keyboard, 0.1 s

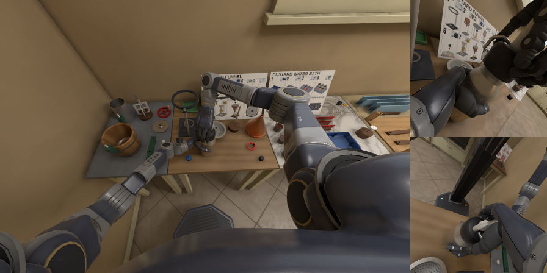R 16 556 385, 0 100 0, -21 0 -98, 78, tips 16 2 124, 20 95 125, 3 94 125, -13 88 122, -28 90 109. L 29 671 382, 92 34 -21, -23 0 -97, 71, tips 15 -8 124, 20 -100 126, 4 -90 126, -13 -92 122, -28 -94 107. Base. Head -13 57. Camera 768, 0 84 55, 100 0 0

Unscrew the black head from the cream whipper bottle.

R> r1 z11 thumb 0 2 1 index 1 -2 0 middle 0 -1 0 L> x15
